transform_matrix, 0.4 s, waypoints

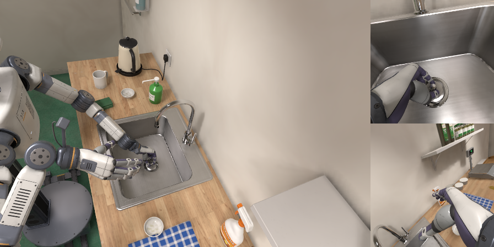R 471 -333 1387, 72 48 -50, 59 -80 8, 96, tips 15 -12 123, 21 106 124, 4 106 125, -13 107 122, -28 104 102. L 631 -38 761, 15 -46 -87, -95 -30 0, 6, tips 17 -32 124, 16 -61 125, 7 -45 62, -10 -43 56, -22 -42 51. Base. Camera 454 -742 2032, 28 58 -76, 95 -27 14
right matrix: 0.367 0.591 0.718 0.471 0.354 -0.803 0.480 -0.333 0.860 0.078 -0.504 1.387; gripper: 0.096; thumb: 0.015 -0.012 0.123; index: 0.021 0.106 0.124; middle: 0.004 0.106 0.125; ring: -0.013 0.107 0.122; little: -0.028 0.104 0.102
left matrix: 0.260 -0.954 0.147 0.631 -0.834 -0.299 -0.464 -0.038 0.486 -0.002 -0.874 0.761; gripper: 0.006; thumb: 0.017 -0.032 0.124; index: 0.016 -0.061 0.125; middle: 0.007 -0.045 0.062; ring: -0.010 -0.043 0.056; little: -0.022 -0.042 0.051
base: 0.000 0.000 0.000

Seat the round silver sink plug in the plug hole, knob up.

right matrix: 0.368 0.591 0.717 0.472 0.354 -0.803 0.480 -0.333 0.860 0.077 -0.505 1.387
left matrix: 0.264 -0.953 0.146 0.632 -0.835 -0.301 -0.460 -0.038 0.482 -0.001 -0.876 0.758; gripper: 0.011; thumb: 0.016 -0.028 0.124; index: 0.015 -0.066 0.125; middle: 0.007 -0.045 0.063; ring: -0.011 -0.042 0.056; little: -0.021 -0.041 0.051
